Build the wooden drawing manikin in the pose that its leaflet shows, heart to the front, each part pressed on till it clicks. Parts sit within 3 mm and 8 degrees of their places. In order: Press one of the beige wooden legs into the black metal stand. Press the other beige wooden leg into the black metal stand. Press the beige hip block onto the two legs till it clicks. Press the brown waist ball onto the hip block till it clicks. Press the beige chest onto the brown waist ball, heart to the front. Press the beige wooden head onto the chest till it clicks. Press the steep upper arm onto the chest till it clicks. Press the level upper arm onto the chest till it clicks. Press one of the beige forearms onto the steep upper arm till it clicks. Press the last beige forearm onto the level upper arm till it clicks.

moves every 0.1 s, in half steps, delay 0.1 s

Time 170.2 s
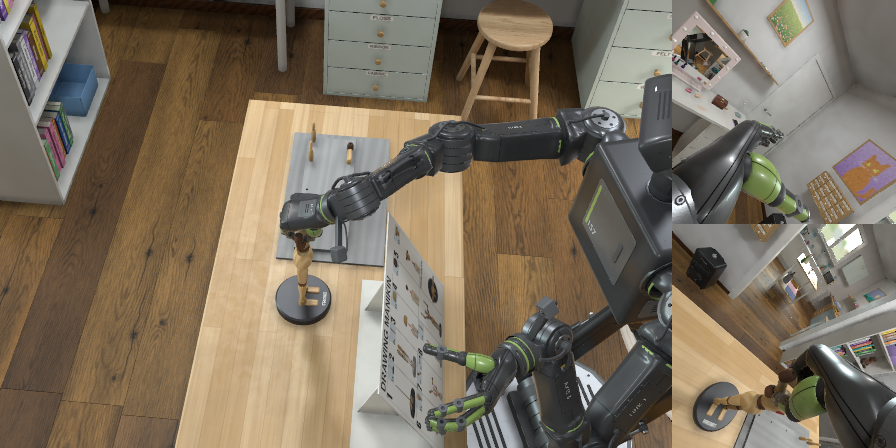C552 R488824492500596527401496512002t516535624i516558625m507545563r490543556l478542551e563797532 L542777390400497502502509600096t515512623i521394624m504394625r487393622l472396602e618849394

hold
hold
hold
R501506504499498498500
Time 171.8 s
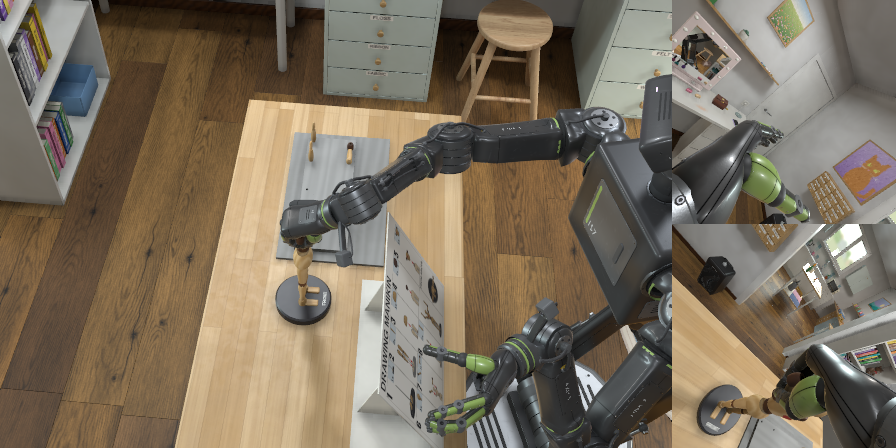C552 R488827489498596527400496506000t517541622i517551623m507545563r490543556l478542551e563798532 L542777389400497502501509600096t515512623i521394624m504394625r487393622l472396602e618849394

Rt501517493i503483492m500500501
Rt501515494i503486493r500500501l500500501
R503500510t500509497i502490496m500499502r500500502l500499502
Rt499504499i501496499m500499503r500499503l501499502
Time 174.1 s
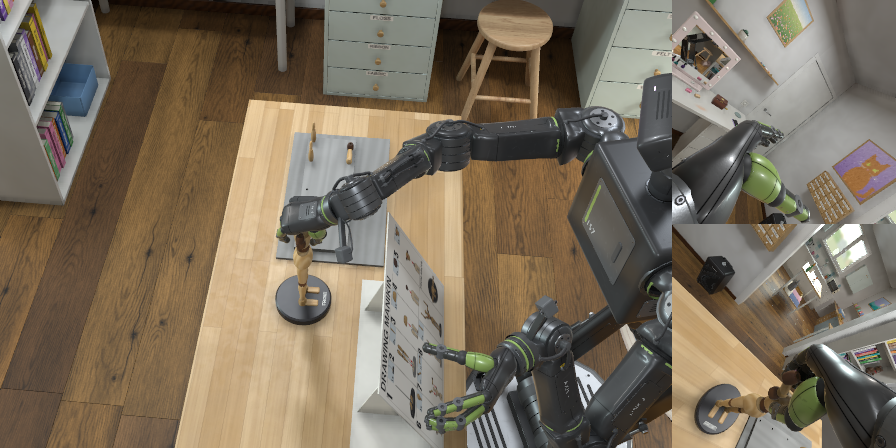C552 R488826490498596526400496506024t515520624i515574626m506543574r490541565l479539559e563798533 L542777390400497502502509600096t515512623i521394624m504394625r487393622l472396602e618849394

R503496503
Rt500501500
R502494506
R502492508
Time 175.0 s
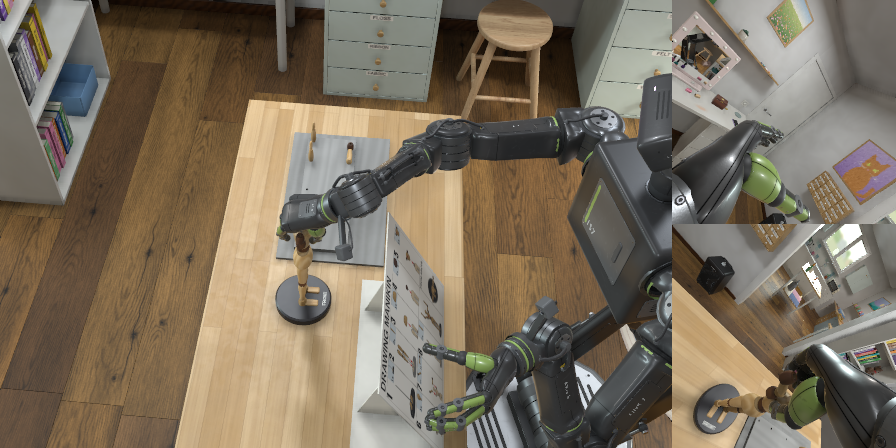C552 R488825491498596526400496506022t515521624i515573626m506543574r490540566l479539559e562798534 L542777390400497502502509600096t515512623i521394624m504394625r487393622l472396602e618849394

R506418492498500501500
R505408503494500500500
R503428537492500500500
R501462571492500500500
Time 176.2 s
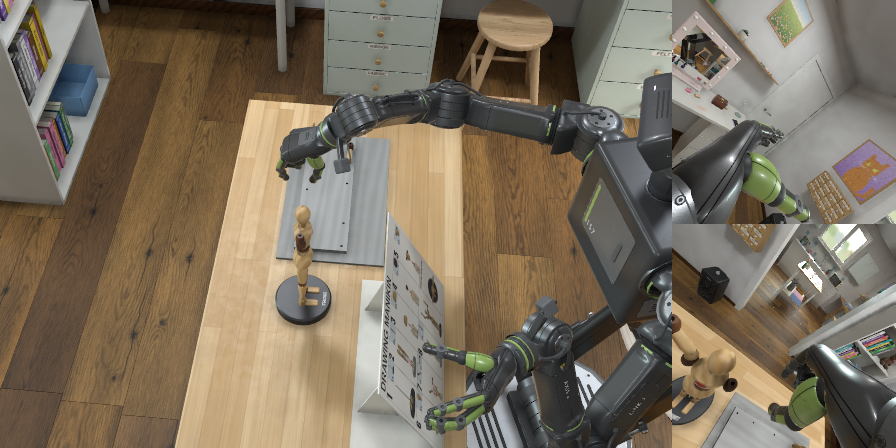C552 R486819528498600509400497506026t515519624i515575626m506544574r490540566l479539559e565802568 L542777390400497502502509600096t515512623i521394624m504394625r487393622l472396602e618849394

R499544599488500502500
R503544597487500500500e537524566
R511544595487500500500e539520563
R516544593487500500500e549522564
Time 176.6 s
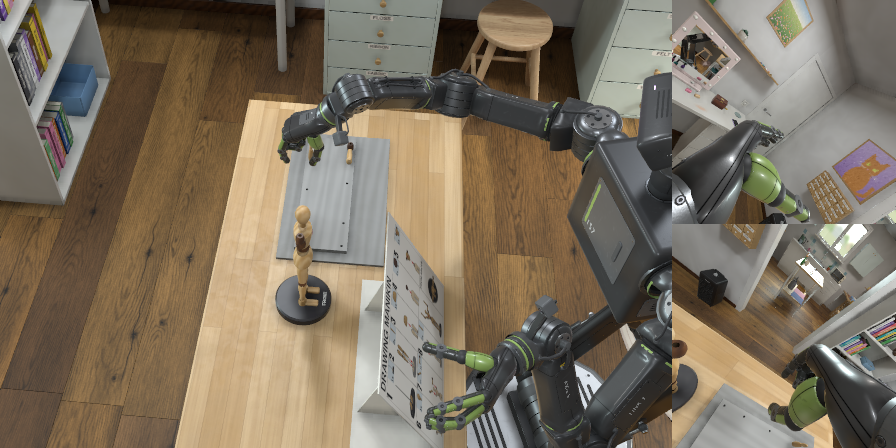C552 R486829549497600499400497507026t515519624i515575626m506544574r490540566l479539559e573810584 L541777390400497502502509600096t515512623i521394624m504394625r487393622l472396602e618849394

R525544593488498502500
R532544590488500502500
R540546588487500500500
R544544587487500500500
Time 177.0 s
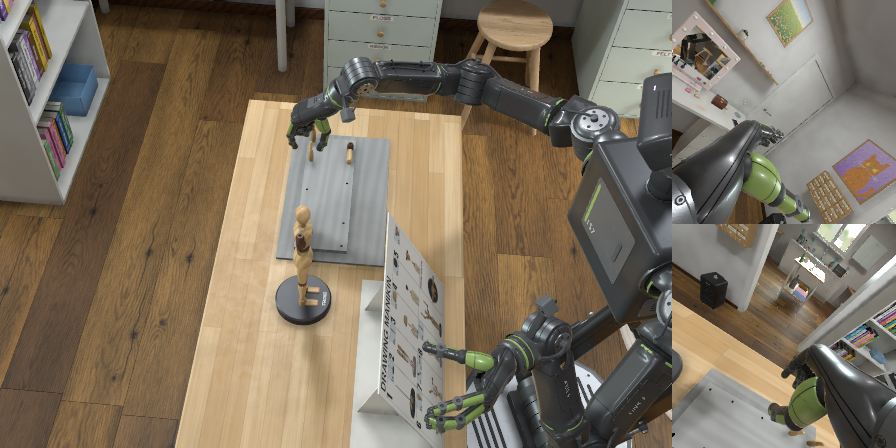C552 R490839569497599490400497507026t515519624i515575626m506544574r490540566l479539559e585814599 L541777391400497502502510600096t515512623i521394624m504394625r487393622l472396602e618849394

R545542584487500500500
R545544584487500500500
R546544586488500502500
R546544586490500501500
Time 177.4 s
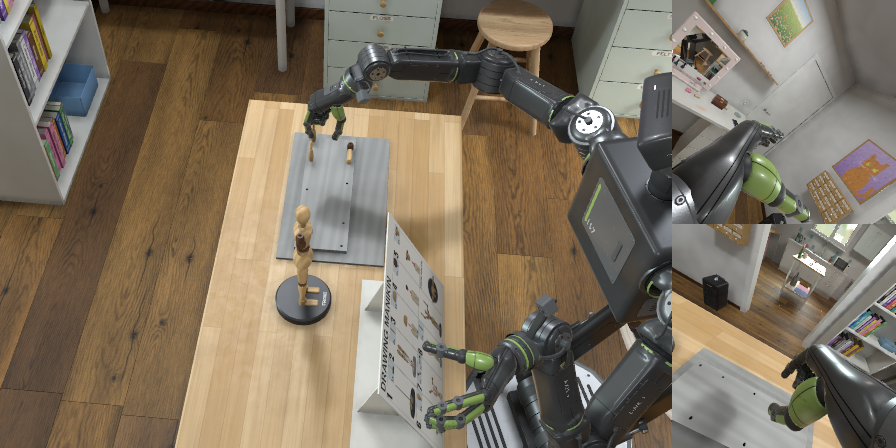C552 R499850588497598480400498507026t515519624i515575626m506544574r490540566l479539559e599815610 L542777391400497502502510600096t515512623i521394624m504394625r487393622l472396602e618849394

R547544584489500499500
R545544584489500499500
R545544584492500500500
R544548581492500500500
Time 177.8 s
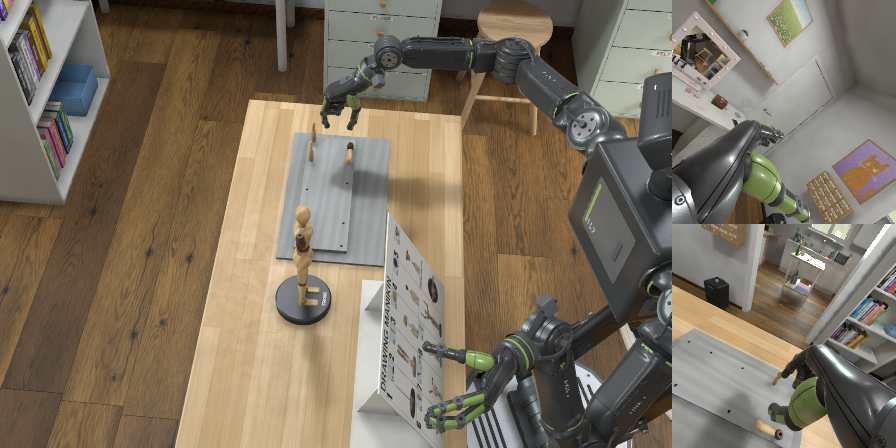C552 R509860608497596472400499507026t515519624i515575626m506544574r490540566l479539559e610813617 L542777391400497502502510600096t515512623i521394624m504394625r487393622l472396602e618849394

R535558560492500500500
R523568535
R512564511498500501500
R504550499
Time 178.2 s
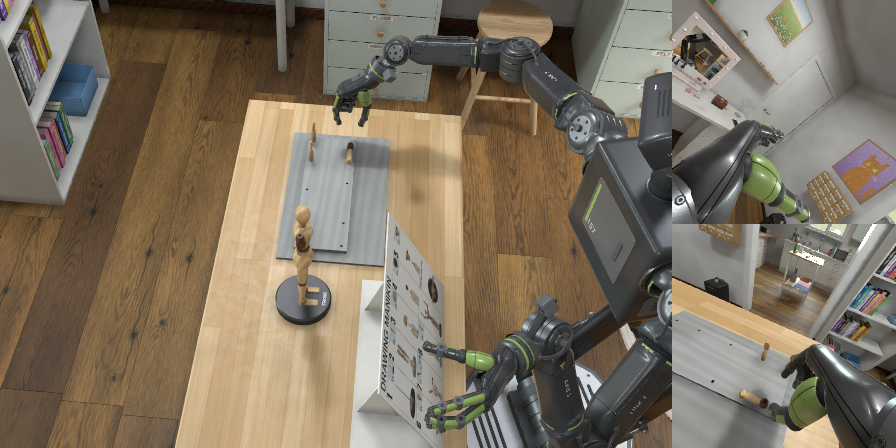C552 R516873621497594467400499507026t515519624i515575626m506544574r490540566l479539559e613815618 L542777391400497502502510600096t515512623i521394624m504394625r487393622l472396602e618849394

R503526495
R503506497
hold
hold
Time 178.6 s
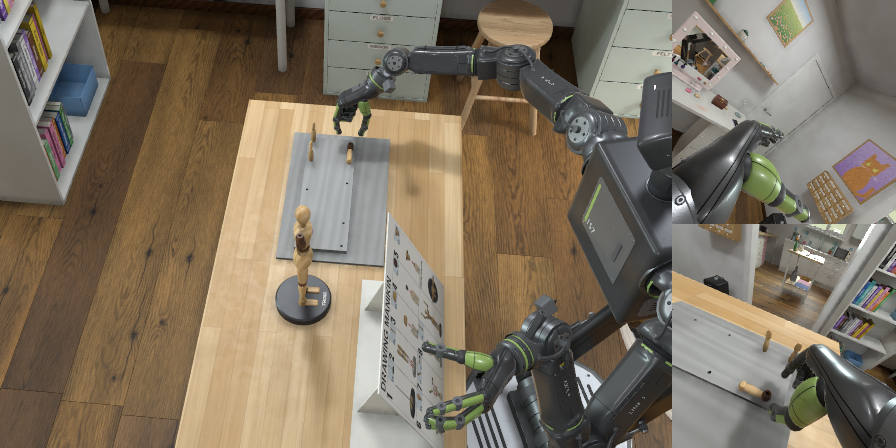C552 R516880621496594467400499507026t515519624i515575626m506544574r490540566l479539559e612818617 L541777390400497502502509600096t515512623i521394624m504394625r487393622l472396602e618849394

hold
hold
R503496495
R502496493
R503496495
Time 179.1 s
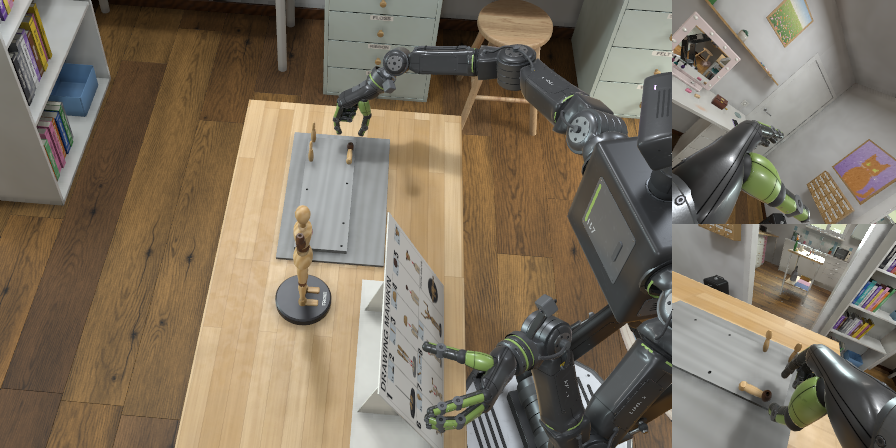C552 R516880621496594467400499507026t515519624i515575626m506544574r490540566l479539559e612818617 L541777391400497502502510600096t515512623i521394624m504394625r487393622l472396602e618849394

hold
hold
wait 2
R501496497e499514496
Re500530492
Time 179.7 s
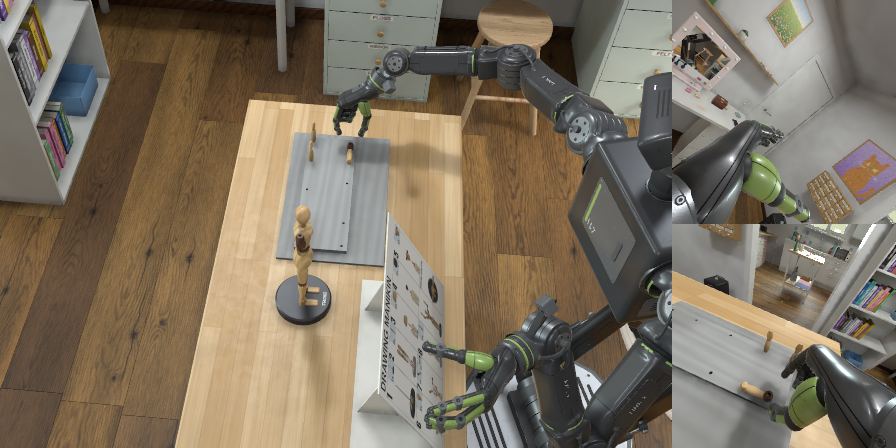C552 R516880620496594467400499507026t515519624i515575626m506544574r490540566l479539559e613818617 L541777391400497502502509600096t515512623i521394624m504394625r487393622l472396602e618849394

R503498497e501532491
Re501534489
Re498536488
Re495538485
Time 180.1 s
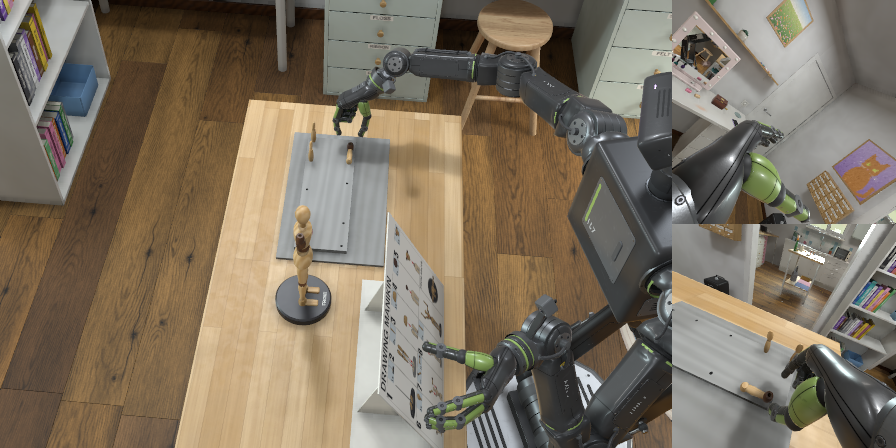C552 R516880620496594467400499507026t515519624i515575626m506544574r490540566l479539559e613824615 L541777391400497502502509600096t515512623i521394624m504394625r487393622l472396602e618849394

Re495538483
Re492538480
Re488540476
Re486536475
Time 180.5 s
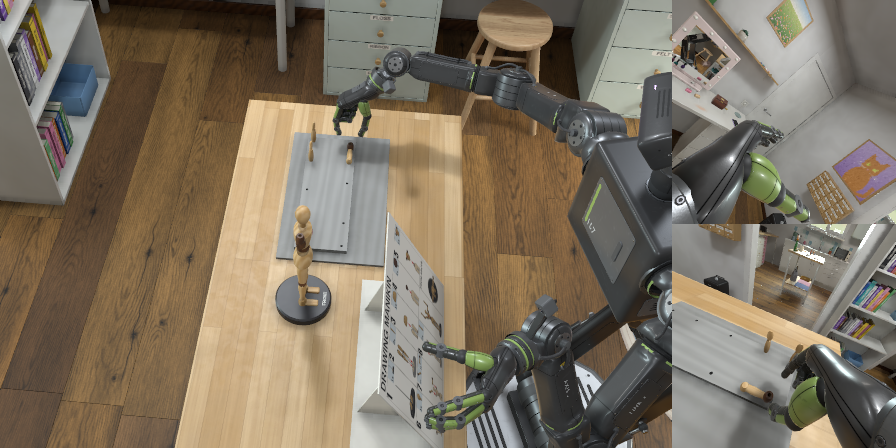C552 R516880620496594467400499507026t515519624i515575626m506544574r490540566l479539559e613833611 L541777391400497502502509600096t515512623i521394624m504394625r487393622l472396602e618849394

Re487530477
hold
R504498499
hold
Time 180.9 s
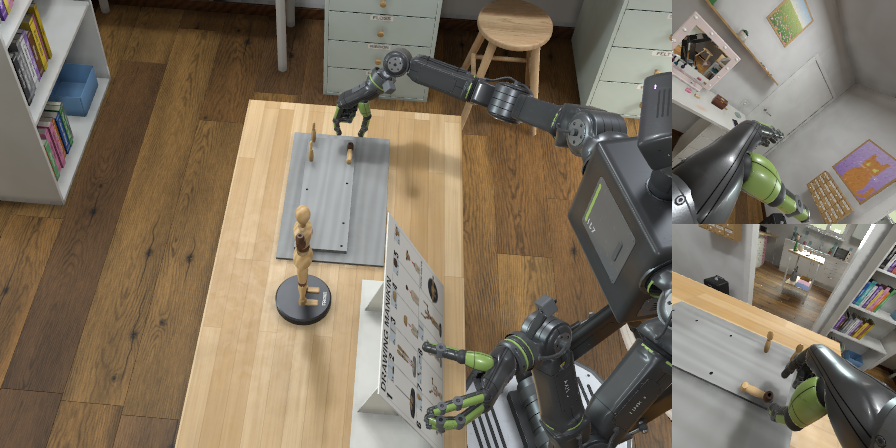C552 R516880620496594467400499507026t515519624i515575626m506544574r490540566l479539559e611839607 L541777390400497502502509600096t515512623i521394624m504394625r487393622l472396602e618849394

hold
R501518491t500503500i500497500
R502538485497498499500t500505500i500494500
R503542482t500505500i500494500
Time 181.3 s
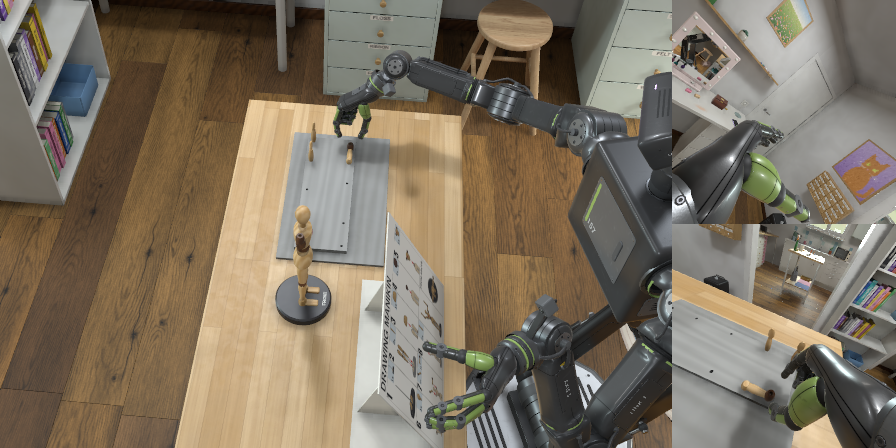C552 R516883619497594467400499507024t515520624i515573626m506544574r490540566l479539559e611839607 L542777391400497502502509600096t515512623i521394624m504394625r487393622l472396602e618849394

R502532485t500504500i500495499
R503520491t500503500
Ri500496499
Rt500506499i500493499m500500498r500500498l500500499
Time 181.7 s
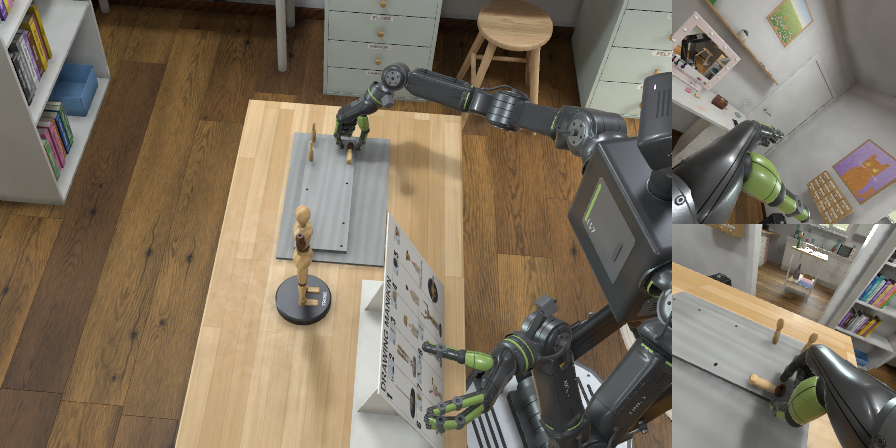C552 R516890617497594466400499506016t515525624i515567625m506544574r490540566l479539559e610842605 L541777391400497502502509600096t515512623i521394624m504394625r487393622l472396602e618849394

Rt500501500i500499500m500500501r499500500l501500500
Rt500503500i500499501m500500501r500500501l500500501
R501498497t500502501i500499501
Rt500503500
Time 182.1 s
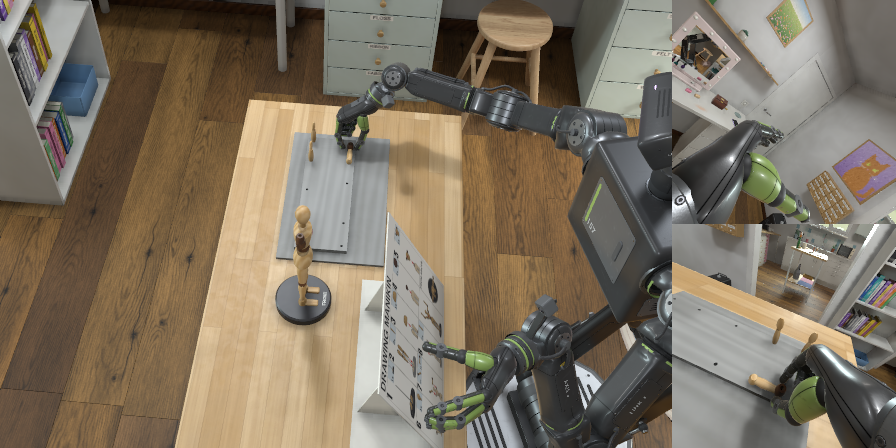C552 R516890617497594466400499506011t515528624i516565625m506543574r490540566l479539560e610842605 L541777391400497502502509600096t515512623i521394624m504394625r487393622l472396602e618849394

Rt500504500i500495500
Rt499505500i500495500
Ri500495500
Rt500504498i501495498m500500499r500500499l501500499
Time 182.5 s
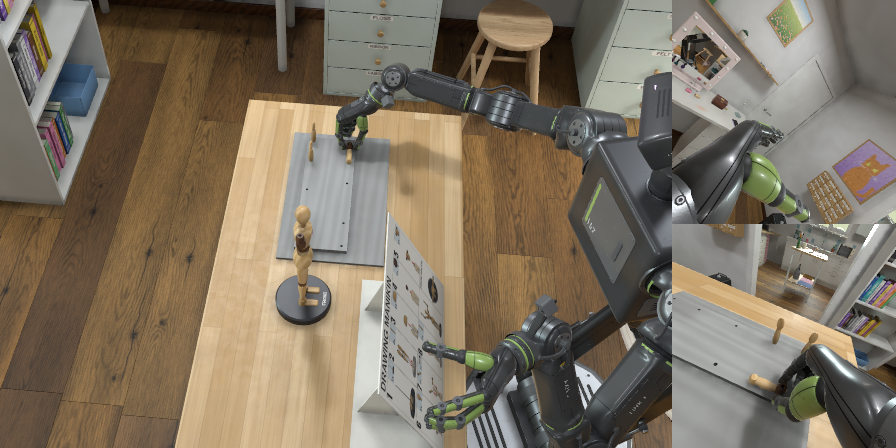C552 R516890617497594466400499506006t515531625i515561626m506543574r490540566l478539560e610843604 L541777391400497502502509600096t515512623i521394624m504394625r487393622l472396602e618849394

Rt501509497i502490496m500500497r500500497l501500497
Rt502514495i503486495
Ri502488496m500500497r500500497l501500497
Rt501514496i501487496m500500497r500500497l501500497
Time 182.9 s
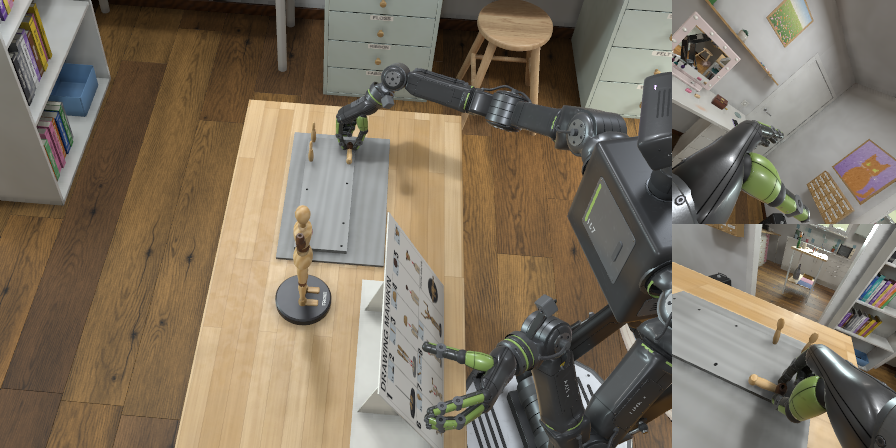C552 R516890617497594466400499506004t515532624i517559625m506544572r490540564l479539557e610843604 L541777391400497502502509600096t515512623i521394624m504394625r487393622l472396602e618849394

Rm500500497r500500497
Rm500500497r500500497l500500498
Ri502487495m500500497r500500497l500500498
hold
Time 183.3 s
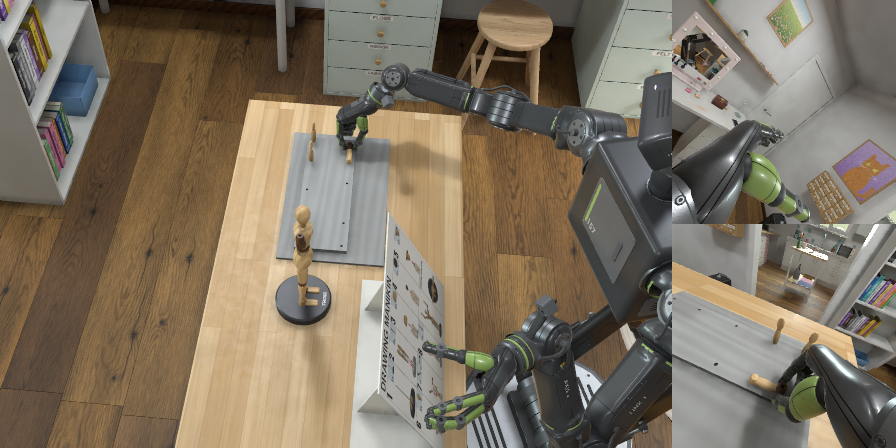C552 R516890617497594466400499506004t515532624i516559625m507544568r490540560l479539554e610843604 L541777390400497502502509600096t515512623i521394624m504394625r487393622l472396602e618849394

Rm500500497r500501498l500501498
hold
Rm500500497r499501498
hold
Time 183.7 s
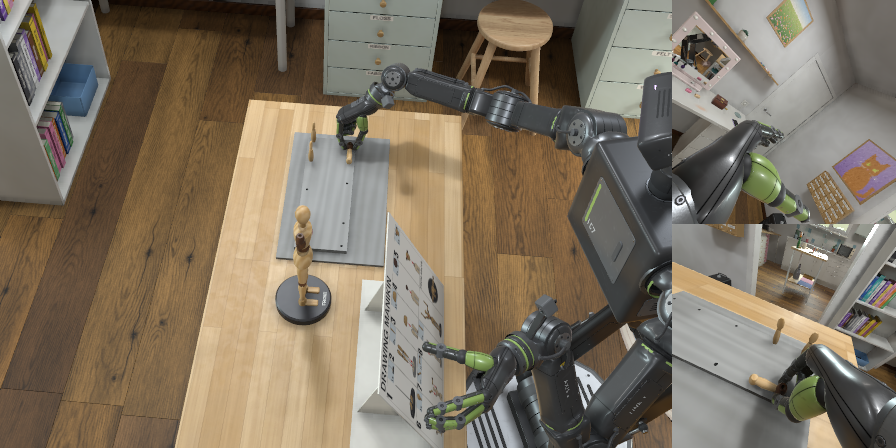C552 R516890617497594466400499506005t515532624i516559625m507544564r490541557l479540552e610843604 L541777390400497502502509600096t515512623i521394624m504394625r487393622l472396602e618849394

Rm500501498r500501499l500501499
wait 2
R503488501r499502499l500501500
R503480501
R503470501
